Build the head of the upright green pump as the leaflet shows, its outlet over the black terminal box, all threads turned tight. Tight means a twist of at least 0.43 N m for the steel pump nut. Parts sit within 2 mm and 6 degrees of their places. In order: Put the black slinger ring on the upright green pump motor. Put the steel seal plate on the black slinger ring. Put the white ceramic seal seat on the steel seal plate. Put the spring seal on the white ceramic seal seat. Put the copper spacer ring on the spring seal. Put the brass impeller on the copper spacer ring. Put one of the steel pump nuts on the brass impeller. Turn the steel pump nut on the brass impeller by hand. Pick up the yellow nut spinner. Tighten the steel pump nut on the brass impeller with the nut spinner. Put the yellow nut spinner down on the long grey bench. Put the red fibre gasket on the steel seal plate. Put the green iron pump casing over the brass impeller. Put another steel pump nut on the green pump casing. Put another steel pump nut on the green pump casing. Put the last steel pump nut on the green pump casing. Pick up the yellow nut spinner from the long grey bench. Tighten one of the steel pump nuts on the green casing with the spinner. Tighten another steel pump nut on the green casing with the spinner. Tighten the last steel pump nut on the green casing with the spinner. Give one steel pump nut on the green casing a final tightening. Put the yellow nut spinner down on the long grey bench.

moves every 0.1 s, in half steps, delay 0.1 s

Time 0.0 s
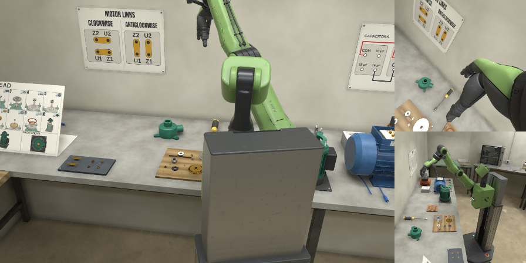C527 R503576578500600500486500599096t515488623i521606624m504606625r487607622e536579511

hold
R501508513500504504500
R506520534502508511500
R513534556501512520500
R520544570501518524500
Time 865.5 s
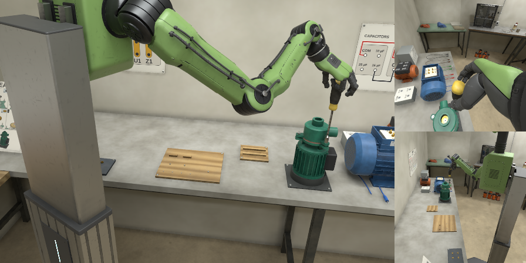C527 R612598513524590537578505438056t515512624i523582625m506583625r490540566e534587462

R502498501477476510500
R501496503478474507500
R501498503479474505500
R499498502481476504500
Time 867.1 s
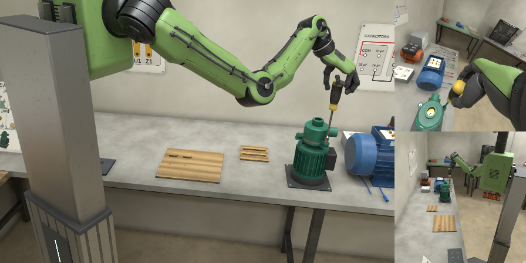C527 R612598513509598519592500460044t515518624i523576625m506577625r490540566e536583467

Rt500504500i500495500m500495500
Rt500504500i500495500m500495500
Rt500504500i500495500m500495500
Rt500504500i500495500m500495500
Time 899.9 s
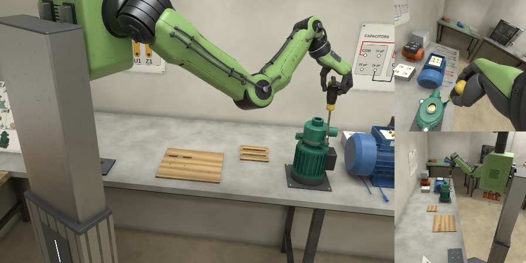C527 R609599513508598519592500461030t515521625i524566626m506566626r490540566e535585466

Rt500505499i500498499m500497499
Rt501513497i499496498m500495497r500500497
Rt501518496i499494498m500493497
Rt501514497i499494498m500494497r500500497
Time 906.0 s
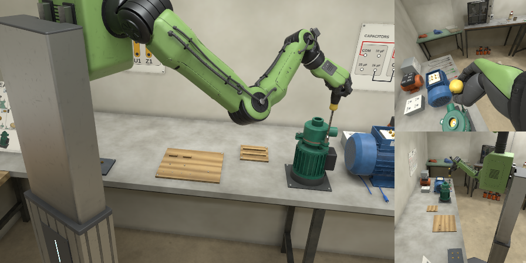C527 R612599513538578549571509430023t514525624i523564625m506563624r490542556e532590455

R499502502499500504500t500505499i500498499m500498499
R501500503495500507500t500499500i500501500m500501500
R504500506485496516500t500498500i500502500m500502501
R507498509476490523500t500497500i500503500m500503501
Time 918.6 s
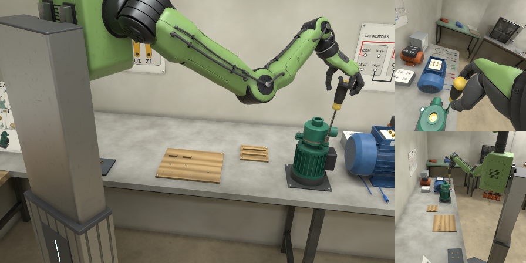C527 R616599514509597521592500461056t515511624i523582625m507582625r490540566e537582468

hold
Rt500504500i500496500m500496500
R500498500500500500500t500505500i500495500m500495500
Rt500505500i500495500m500495500
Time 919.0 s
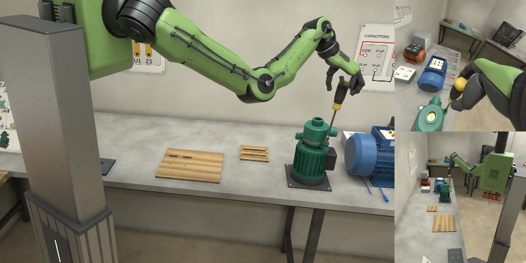C527 R616599514508598519593500464055t515512624i523582625m507581625r490540566e537581469

R500500500t500504500i500496500m500495500
Rt500504500i500495500m500495500
Rt500504500m500495500
Rt500504500i500496500m500495500
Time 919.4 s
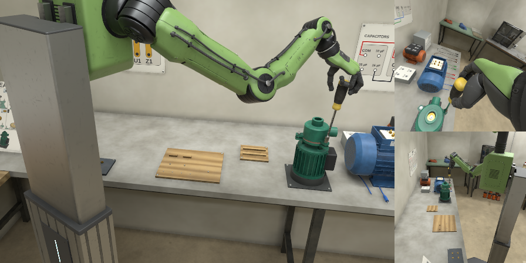C527 R616599514508598519593500464041t515518624i523574625m507574625r490540566e537581469

Rt500504500i500496500m500495500
Rt500504500i500496500m500495500
Rt500504500i500496500m500495500
Rt500504500i500496500m500495500
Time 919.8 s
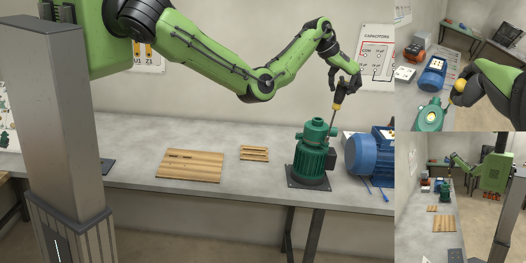C527 R616599514508598519593500464031t515523624i523569625m507568625r490540566e537581469

Rt500499500i500496500m499500500
Rt500504499i500499500m500499499
Rt501511498i500498499m500496498r500501498
Rt501517496i499496498m500493497r500500497
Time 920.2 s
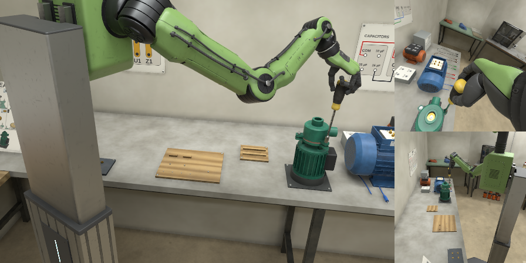C527 R616599514508598519593500464030t515522624i524567625m506566625r490540566e537581469

Rt501512498i499496499m500495499r500500497
Ri499494499m500494498r500500497
Rr500500497
Rm499493498r500500497
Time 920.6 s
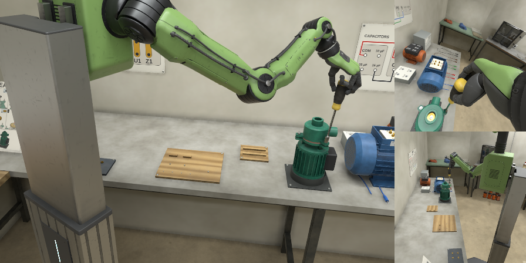C527 R616599514508598519593500464027t516525624i523568625m507566625r490540562e537581469

Rt501512497r500500497
Rr500501497
Rm500494498
R494498498r500501498
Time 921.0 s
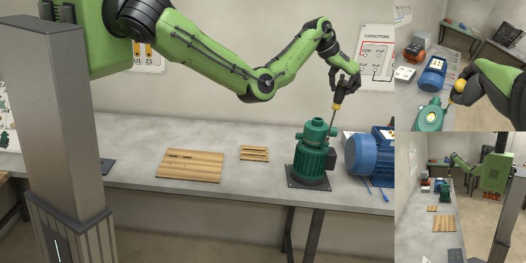C527 R616599514508598519593500464027t516525624i523568625m506565625r490541558e537581469

R490498498500502500500t500512497r500501499
R487498499
R485496499r500501499
R485496499500502500500
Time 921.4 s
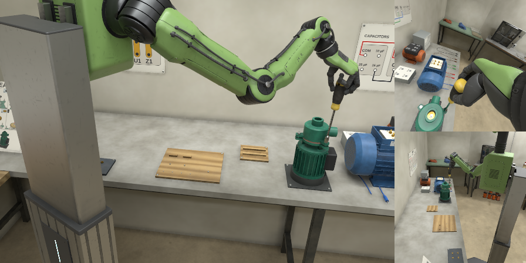C527 R615599514508598519593500463027t515525624i523568625m506565625r490542557e537582468

R487496499
hold
Rt502514497i499494499m500493498
hold
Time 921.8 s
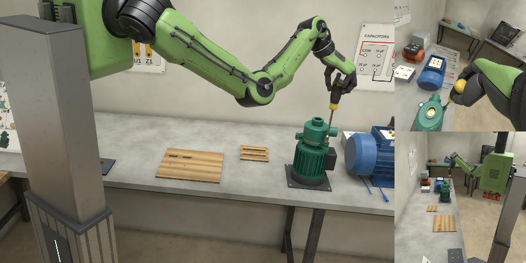C527 R612598513509598519593499462027t515525624i523567625m506565625r490543556e536583467

hold
Rt501515496
hold
R497498503
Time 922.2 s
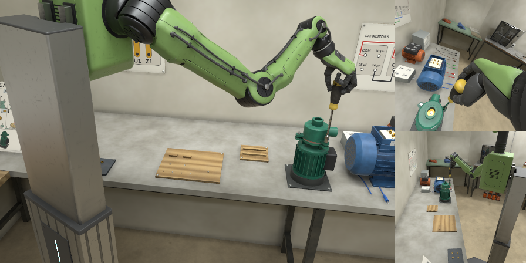C527 R613598513509598519593499462027t515524624i523567625m506565625r490543556e536583467

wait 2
R499498504t502516496i500493498
Rm500492497
Rt502512497i499495499m500494498
R499498504497498501500t500504499i499499500m500498499
R500498504494492504500t500499500i499501500m500501500
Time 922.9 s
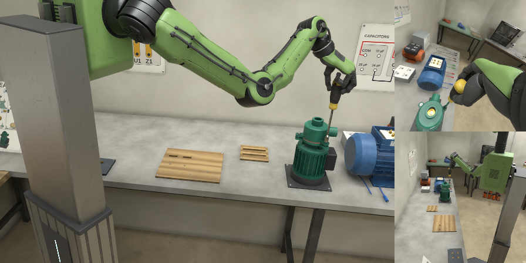C527 R612598514508598519593499462027t515524624i524567625m506565625r490543556e536583467

R500498504486484508500t500498500i500502500m500502500
R502498507479474509500t500497500i500504500m500503500
R503500510470456512500t500498500i500503500
R503500510459438512500t500499500i500501500m500504500r500500501
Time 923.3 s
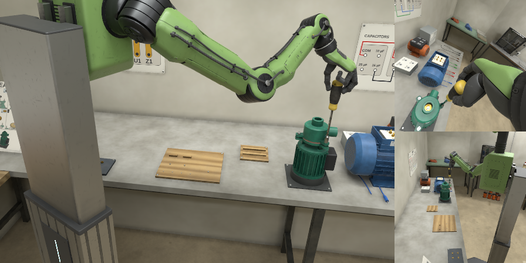C527 R612598514501600508597501477033t515521624i523570625m506568625r490543556e537581469

R501500509457430507500t500501500r500498505
R499502508456428503500r500499505
R495502507458428497500r500499505
R493502508459430491500i500501500r500499505
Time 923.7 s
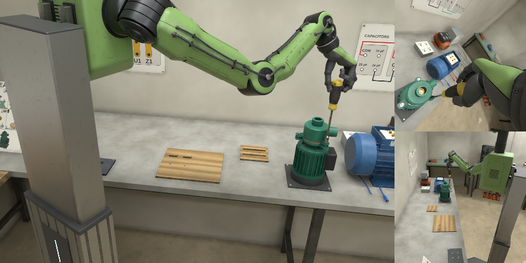C527 R613598515500597477597506525034t515522624i523571625m506571625r490541560e538578474

R492502505459430484500r500499505
R492504505461432479500
R490504503466440476500
R490504503472452479500
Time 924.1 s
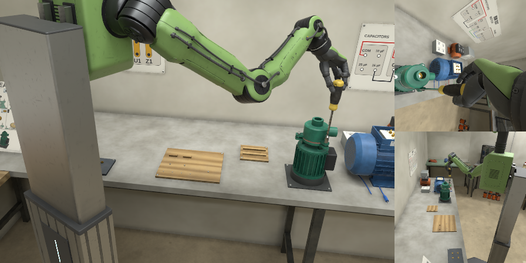C527 R612599515529586457574508567035t515522624i523572625m506571625r490540566e535583473

R496502500484472485500
hold
hold
hold
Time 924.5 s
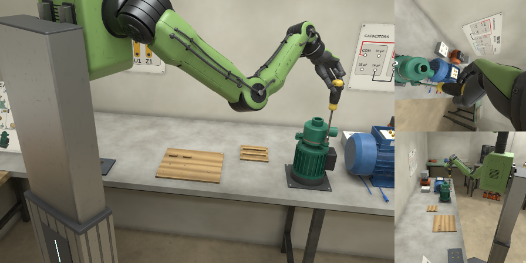C527 R612599515544578455563509578035t515522624i523572625m506571625r490540566e532588469

hold
hold
hold
hold
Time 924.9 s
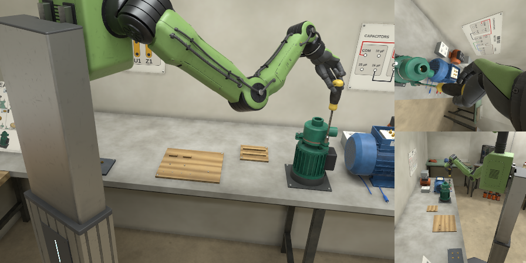C527 R612599515544578455563509577035t515522624i523572625m506571625r490540566e532588469

R500500500499502502500t500505500i500496500m500495500
R500500500501504503500
R502500501504508506500t500505500i500495500m500495500
R502498501507514509500t501500500i500498500m500495500
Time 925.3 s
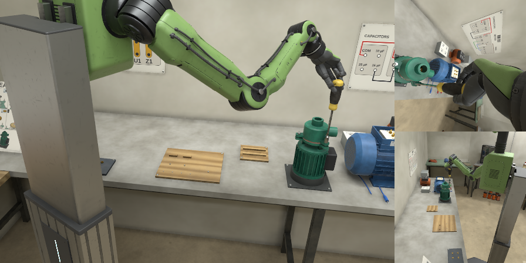C527 R612599515542579455564509576028t515525625i523569625m506567625r490540566e533587469

R504498500513528516500i500501500m500495500
R507498498522542521500t500502500i500499500m500500499
R510498497533560526500t500511498i500495499m500498499r500500499
R510498495539576526500t501519495i499492498m500495498r500500497
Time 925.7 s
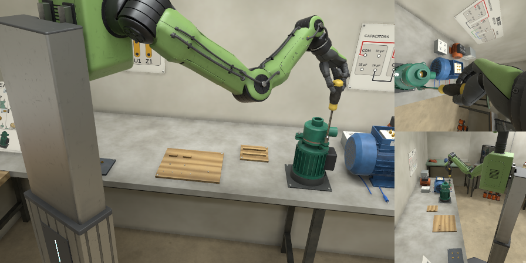C527 R612599515521588458579510560027t515524625i523568625m506565625r490540566e535583473

R510496491543586521500t503522493i499490497m500491497
R506498490544590515500t503520494r500500497
R504498489543590506500t502520494i499489497m499490497r500500497
R500498489544592497500m499491497
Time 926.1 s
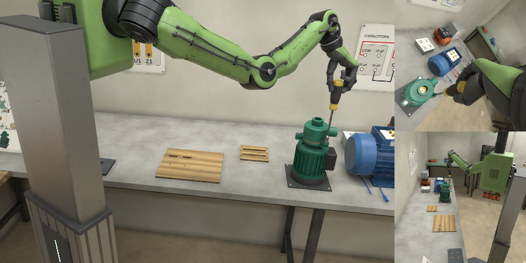C527 R613599514489598486599512507023t515527624i524567625m507564624r490540562e539575477

R497500492545590489500r500500497
R494500493546588481500
R491502495550580470500r500501497
R490504494556568461500
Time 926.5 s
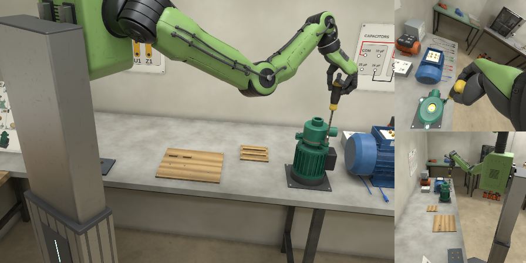C527 R612599513501597522586510450023t515527624i524566625m506564624r490541559e538578472

R490506494553546456500
R493506497543524461500r500501499
R496504500526508476500
hold
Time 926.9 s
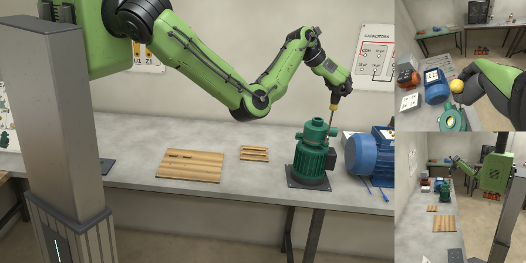C527 R612599512537580548571509430023t514527624i524565625m506565624r490542557e532589458

Rr500501499
hold
hold
R501502503499500502500t503515496i499494498m500494498
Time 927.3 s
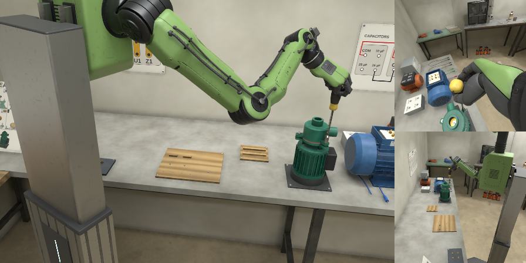C527 R612599513538579549571509430023t514527624i524565625m506565624r490543556e532590455

R503502503495500507500t501504499i500498500m500498500
R504500506488496515500t500499500i500501500m500501500
R505498508478490524500t500498500i500502500m500502500
R509496510464476533500t500497500i500504500m500504500
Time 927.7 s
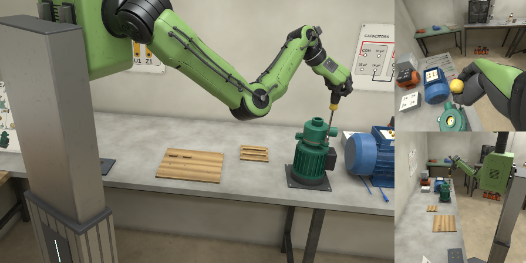C527 R612599513531584544572510431026t514525625i524566625m506566624r490543556e533589459

R511496511455456540500t500497500i500504500m500504500
R510494508447432538500t500497500r500499501
R505496508446412529500m500501501r500498504
R503498510449402517500t501500500m500501501r500499505
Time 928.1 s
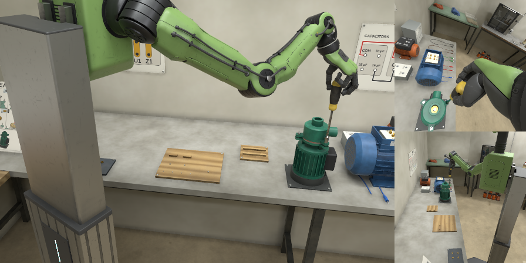C527 R613599514496598517590511458033t514522624i524570625m506570624r490542556e538579472

R500498511452398507500r500499505
R496500511452398497500r500499506
R492502510451400488500m500501500
R488504508450402479500
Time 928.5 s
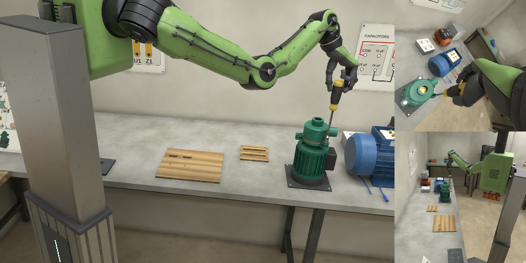C527 R612599515499596471594510533034t515522624i524571625m506571625r490540564e538577476

R489504506451408471500r500500501
R488504504459424467500r500500501
R489504502470446471500
R493502502485472484500
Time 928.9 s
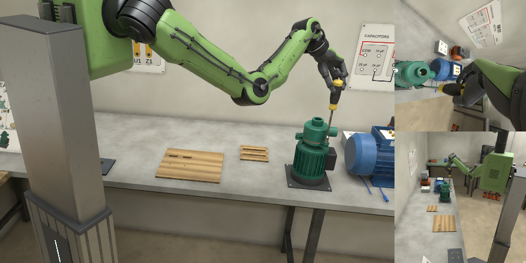C527 R612599515536582455568509573034t515522624i524571625m506571625r490540566e534585472

hold
R502500501
hold
R500498500500500500500
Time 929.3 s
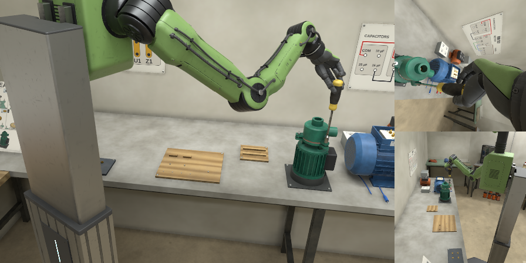C527 R612599515544578455563509577034t515522624i524571625m506571625r490540566e532588469

hold
Rt500505500i499495500m500495500
R500500500501502503500
R502500501503504503500t500502500i500495500m500495500
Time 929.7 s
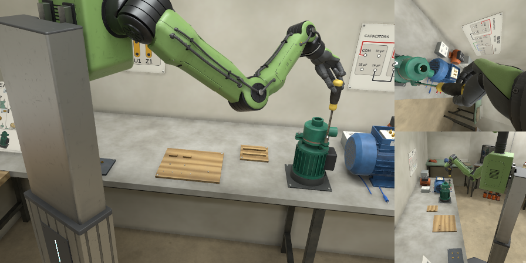C527 R612599515544578455563509577030t515524625i524569626m506569625r490540566e532588469

R502500501504508506500t501502500i500499500m501500500
R502500501508516512500t501511498i499496499m500497499r500500499
R504500500514530518500t502519495i499493498m500494498r500500497
R507498498524546522500t502522494i499489497m500491497
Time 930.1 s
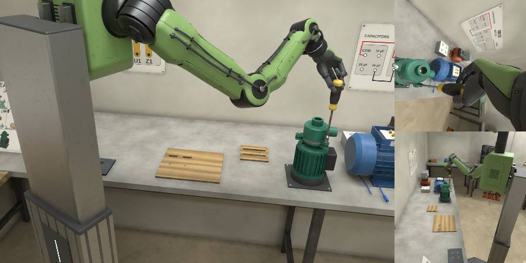C527 R612599515531584456571510569028t514525625i524568626m506567625r490540565e534584472

R510498495535564526500r500500497
R511498494542580525500t503521494i498488497m500490497r500500497
R509498493544586519500t503517496i498490498m499493498
R505498491544590513500t503516496r500500497
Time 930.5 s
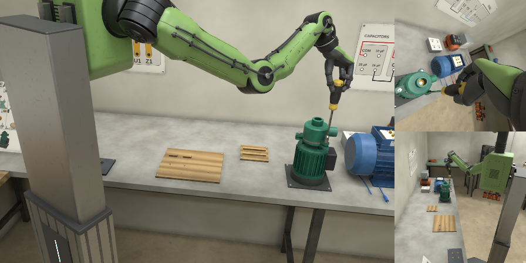C527 R613599515500596470593511534026t514526624i524567626m507566625r490540561e538578476

R504500491544592504500t504519495i499490497
R502500490544592497500t503515496i499491497m500495498r500501497
R497500490545590489500m500495499
R494502493546586479500t503518495i499491497m500494498r500501498
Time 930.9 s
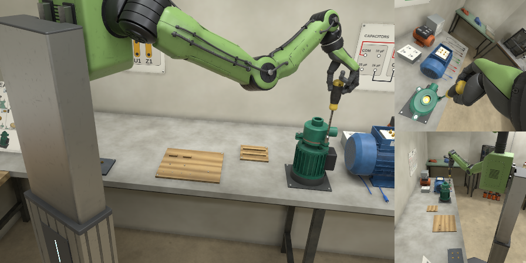C527 R613598514490599506596512473026t514526624i524567626m506566624r490541558e539575475

R492504493551578466500t503516496i499492498m500495499r500501498
R490506492554564459500t503517495i499491497m500493498
R490506494551542457500t504519495i498490497m500492498r500501499
R491506496540520464500t504520494i498489497
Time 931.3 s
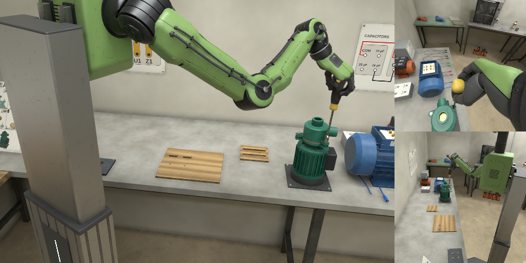C527 R612599513525589539574509433025t514526624i524567625m506566624r490542556e535585465

R496504500523506479500
hold
Rm500491497
hold
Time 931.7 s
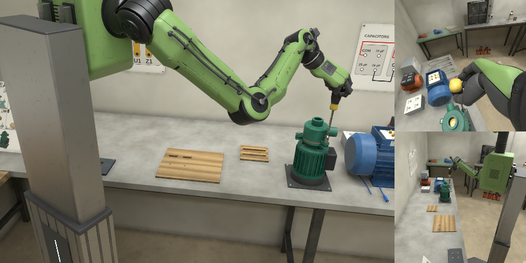C527 R612599513538578549571509430025t514527624i524567626m506567625r490543556e532591455

R499500504500500500500t502513497i499493498m500494498
R499500502499500504500t501503500i500498500m500499500
R503500503493498508500t500499500i500501500m500501500
R504498506485496516500t500498500i500503500m500503500
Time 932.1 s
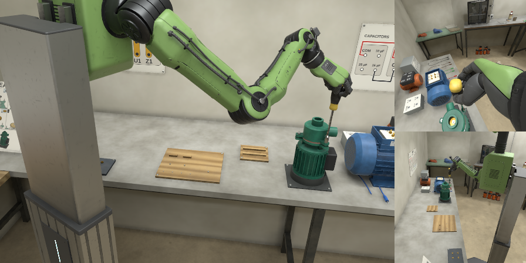C527 R612599513537580548571510430027t514525625i524568626m506567624r490543556e532590456

R506496507475488527500t500497499i500503499m500504500
R509496510460472536500t500498500
R512494509453450540500i500502500m500501500r500499502
R510494508449428534500t501499500r500499505
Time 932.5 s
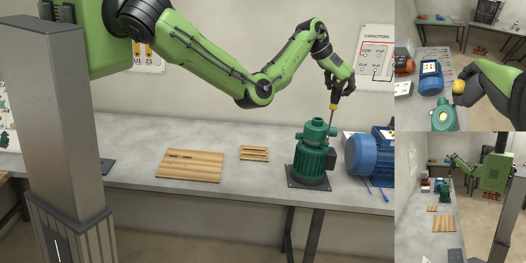C527 R613599514513594532578510439033t514522624i524571625m506571624r490543556e536584466

R505496508447410527500t501500500i499501500r500498506
R501498509449402515500m501501501r500499506
R498500510451398505500r500499505
R496502511450398496500
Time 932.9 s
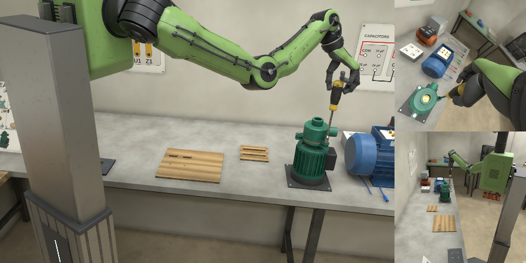C527 R613598514488599494599511494034t515522624i524572625m506571625r490541563e539575476

R492502510449400487500r500500502
R488504508449402476500
R487504506452410469500r500500501
R488504504463430469500
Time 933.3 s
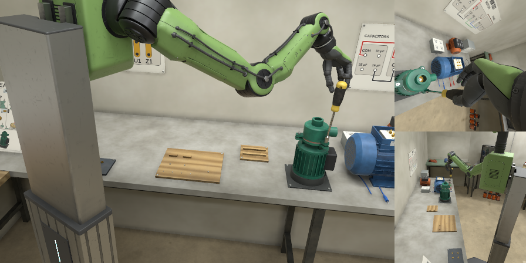C527 R612599515518590459581510557035t515522624i523572625m507572625r490541565e537580475

R490502503475452475500
R495502502486476486500
hold
hold
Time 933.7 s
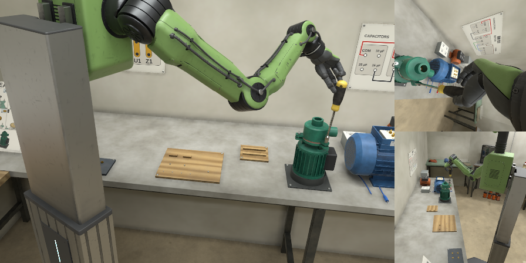C527 R612599515544578455562510578035t515522624i523572625m507572625r490540566e533588469

hold
R500500500502502501500t500504500i500497500m500495500
R500500500502504501500t500505500i500496500
R502498501504508506500i500496500m500494500
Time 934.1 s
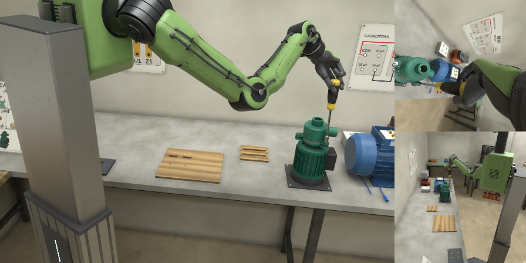C527 R612599515543578455563509577031t515524624i523570625m507569626r490540566e533588469

R502498501507514509500t500504500i500496500m500494500
R504498500513528516500t500504500i500496500m500494500
R507498498522542521500t500499500i500501500m500494500
R510496497533560526500m500494500
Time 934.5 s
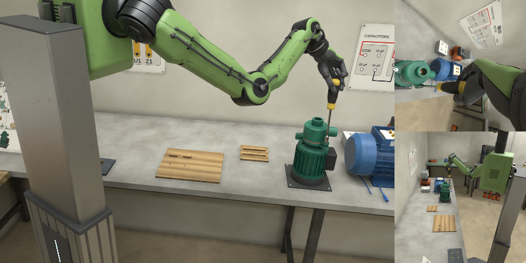C527 R612599515529585456573510568022t514527625i524567625m507562626r490540566e534585472

R510496495539576526500m500494500
R510496491543586521500m500494500
R506498490544590515500m500494500
R502498488543590506500t501505499i500498500m500498499
